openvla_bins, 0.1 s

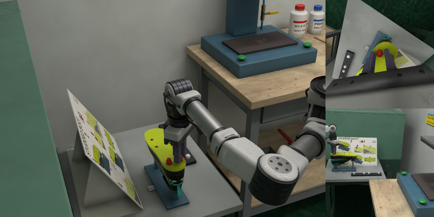R 52 144 1224, 3 86 52, -46 47 -75, 24. Base. Camera 1717, -3 -86 -51

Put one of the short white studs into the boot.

129 117 132 128 120 123 57 128 128 128
